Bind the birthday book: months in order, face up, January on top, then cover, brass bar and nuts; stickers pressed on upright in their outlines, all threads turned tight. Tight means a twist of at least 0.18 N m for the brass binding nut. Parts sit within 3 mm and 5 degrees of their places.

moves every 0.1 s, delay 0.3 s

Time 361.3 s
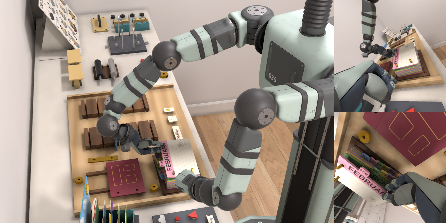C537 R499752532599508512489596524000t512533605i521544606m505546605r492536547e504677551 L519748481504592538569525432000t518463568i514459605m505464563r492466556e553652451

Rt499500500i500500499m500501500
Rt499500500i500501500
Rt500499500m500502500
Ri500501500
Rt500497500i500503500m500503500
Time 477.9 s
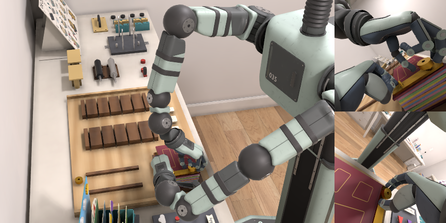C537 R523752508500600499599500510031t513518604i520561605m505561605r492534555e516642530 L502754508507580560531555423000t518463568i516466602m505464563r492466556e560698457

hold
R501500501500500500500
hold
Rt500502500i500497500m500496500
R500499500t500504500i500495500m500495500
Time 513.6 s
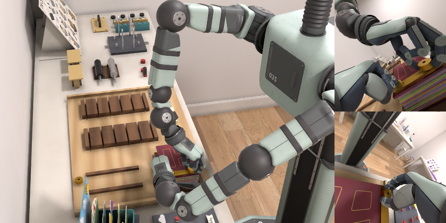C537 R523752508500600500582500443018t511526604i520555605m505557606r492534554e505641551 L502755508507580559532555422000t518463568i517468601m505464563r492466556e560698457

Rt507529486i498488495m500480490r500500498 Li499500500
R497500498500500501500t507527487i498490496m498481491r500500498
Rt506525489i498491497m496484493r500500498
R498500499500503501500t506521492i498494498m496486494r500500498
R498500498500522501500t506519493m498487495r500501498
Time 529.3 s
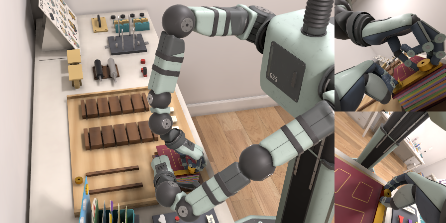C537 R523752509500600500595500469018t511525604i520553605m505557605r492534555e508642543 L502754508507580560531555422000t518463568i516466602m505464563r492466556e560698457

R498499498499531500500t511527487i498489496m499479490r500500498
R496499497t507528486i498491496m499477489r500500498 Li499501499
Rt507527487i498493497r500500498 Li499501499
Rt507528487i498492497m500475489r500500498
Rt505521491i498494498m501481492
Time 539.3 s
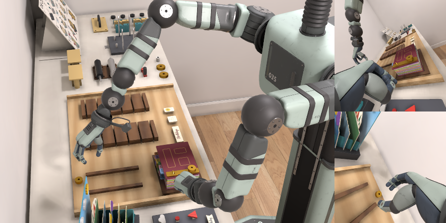C537 R442743509500600500413500451036t512515604i520564605m505564605r492533555e501649560 L519748480504593538568525431000t518463568i515461604m505464563r492466556e556651444

R490523500500514501500
R497524500500510501500
R500519501500506501500
hold
R502500501
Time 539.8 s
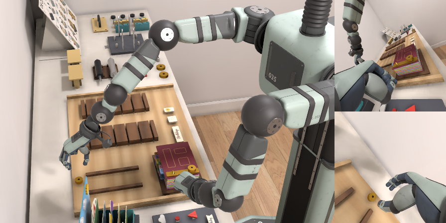C537 R433755509500600499402500478036t512515604i520564605m505564605r492533555e502663551 L519748480504593538568525431000t518463568i515461604m505464563r492466556e556651444

hold
hold
R501499500
hold
L501500499
hold
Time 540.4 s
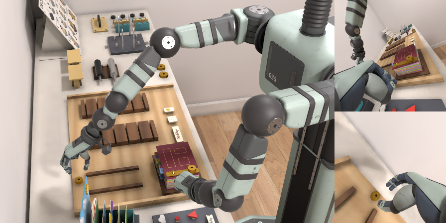C537 R433756509500600499402500479036t512515604i520564605m505564605r492533555e503666550 L519748480504593538568525431000t518463568i515461604m505464563r492466556e556651444

hold
hold
R502508499
R502518497
R503521497
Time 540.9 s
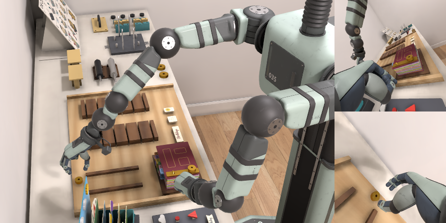C537 R433756509500600499402500479036t512515604i520564605m505564605r492533555e503666550 L519749480504593538568525431000t518463568i515461604m505464563r492466556e556652444

R502517499
R502512501500500500500
R502508501
R502504501
hold
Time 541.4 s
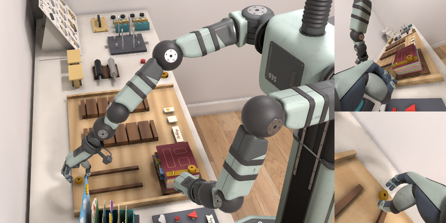C537 R433766508500600500402500479036t512515604i520564605m505564605r492533555e505676547 L519749480504593538568525431000t518463568i515461604m505464563r492466556e556652444

hold
Rt500502500i500499500m500499500
Rt500505500i500495500m500495500
Rm500492500
Rt500504500i500496500m500496500
Rt500504500i500496500m500495500
Ri500496500m500496500
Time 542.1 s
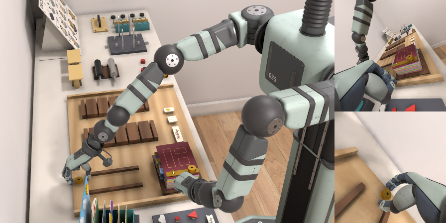C537 R433767508500600500402500479031t512517604i520561605m505561605r492533555e506677546 L519749480504593538568525431000t518463568i515461604m505464563r492466556e556652444

Rt500504500i500496500
Rt500505499m500498499
Rt502519494i499492497m500492496r500501498
Rt503530487i498487495m499486493r500500497
Rt503529487i498487495m499485493
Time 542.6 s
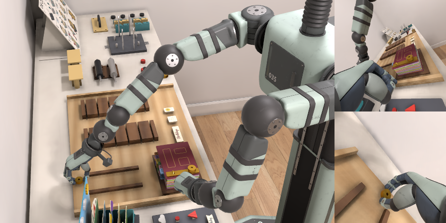C537 R433767508500600500402500479020t513522604i520555605m505555605r492533555e506677546 L519749480504593538568525431000t518463568i515461604m505464563r492466556e556652444

Rt502525490i498488496m499485494r500500498
Rt501517494i499492498m500488496r500500498
Rt500516495m501489496r500500498
Rt500514495i499494498m501492497r500500498
Rt499511497i499496499m501493498r500500498
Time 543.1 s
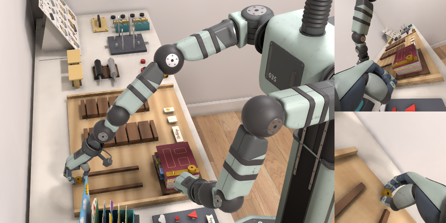C537 R433767508500600500402500479016t513525604i520553604m504555605r492534552e506677546 L519749480504593538568525431000t518463568i515461604m505464563r492466556e556652444

Rt499509498i499497499m500494498r500500498
R503498501t499508498i499498499r500501498
R503497501t499507498m500494498
Ri500498500r500501499
Rt500509498r500501499
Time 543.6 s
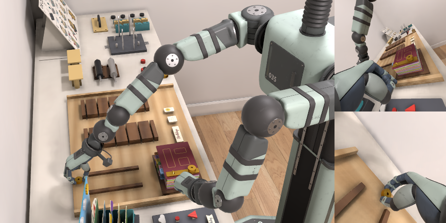C537 R433767508500600500402500479018t513524604i520553605m505555605r492534549e505677546 L519749480504593538568525431000t518463568i515461604m505464563r492466556e556652444

Rt500511497i500496499m500493497
Rr500501499
R503495501500499500500t500509497i499497499
R503486501500498500500t500509498i499498500m499494498
R501475501500495500500
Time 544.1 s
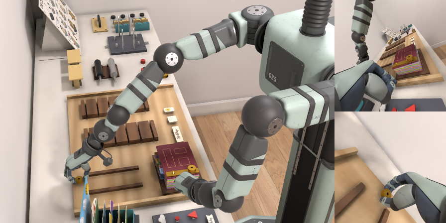C537 R433767508500600500402500479017t512524604i520553605m506555605r492536547e505677546 L519749480504593538568525431000t518463568i515461604m505464563r492466556e556652444

R501465501500490500500t500510497i499497499
R503462501500485500500
R505465501500483500500t500508498i500498499e495471519
R509473501500482500500e496479519
R514483500500482499500t500509497i500497499m500493497
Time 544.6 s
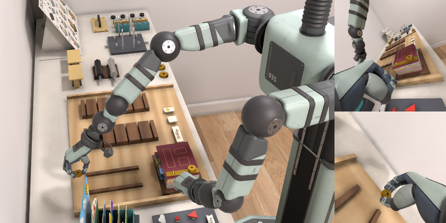C537 R434753508500600500406500465017t513524604i520553605m505555605r492536547e502662552 L519749480504593538568525431000t518463568i515461604m505464563r492466556e556652444

R517490499500482499500t500510497
R519494499500482500500t500511497i499496499m500492497
R521497499499482500500t500513497i499495499
R521499500500482500500m500491497
R521499499500481500500
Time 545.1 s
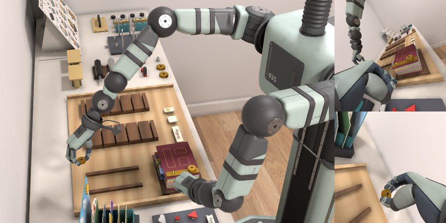C537 R440745508500600500422500438017t513524604i520553605m505555605r492536547e501651561 L519749480504593538568525431000t518463568i515461604m505464563r492466556e556652444

R521499499500482500500t500512497i499496499m500492497
R521499499500482500500t500510497i499497499
R522499499500482499500t500509498i500498500m501494498
R522499499500482499500t500507498
R521499499500482500500i500499499
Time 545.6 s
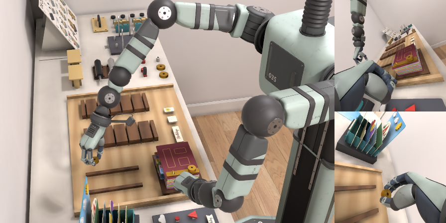C537 R452745508500600500450500413017t512524604i520553605m505555605r492536547e501648566 L519749480504593538568525431000t518463568i515461604m505464563r492466556e556652444

R521499499500482500500t499506498i499499499m500495498
R521499499500482500500t499505499i499500500m499496499r500500501
R521499499500482500500t500506499i500499500m499495498
R521499499500482500500t500509498i500497500m500494498
R521499499500482500500i500497499
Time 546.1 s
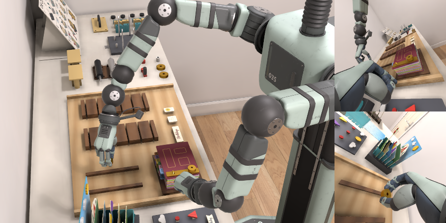C537 R463745507500600500483500401018t512523604i520553605m506555605r492536547e501647566 L519749480504593538568525431000t518463568i515461604m505464563r492466556e556652444

R522499498500482500500r500500499
R522499499500482500500t500508498
R521499499500482500500t500507499i500499500
R521499499500482499500
R521500499500482499500r500500501
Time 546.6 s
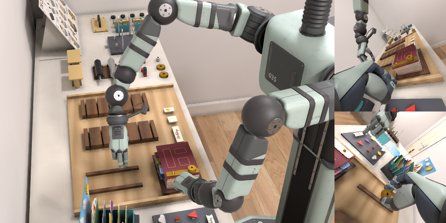C537 R474745507500600500517500401018t512523604i520553605m506555605r492536547e501645564 L519749480504593538568525431000t518463568i515461604m505464563r492466556e556652444

R521500499500482500500t500506498m499495498
R522500499500482500500t500505499i499500500m499496499r500499502
R521499499500482500500t500504499r500499502
R521499499500482500500r500499502
R521500499500482500500
